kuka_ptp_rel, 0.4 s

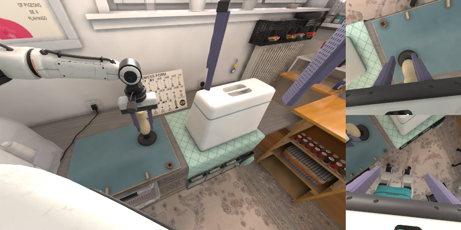R joints 140 15 -101 85 -42 98 -112, 370 -35 516, 0 0 -100, 0 -100 0, 128. L joints 112 56 -116 114 97 -78 -90, 415 262 227, 1 0 -100, -58 81 0, 46. Torso joints 391. Base. Camera 146 29 633, 67 25 -70, 35 -94 0

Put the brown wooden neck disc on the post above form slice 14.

R: PTP_REL {A1 0.09, A2 -0.04, A3 0.04, A4 -0.16, A5 0.07, A6 0.15, A7 -0.04}
L: PTP_REL {A1 -11.30, A2 -10.57, A3 -2.84, A4 2.73, A5 -11.58, A6 10.08, A7 9.74}
SET_torso({t1 -1.1})
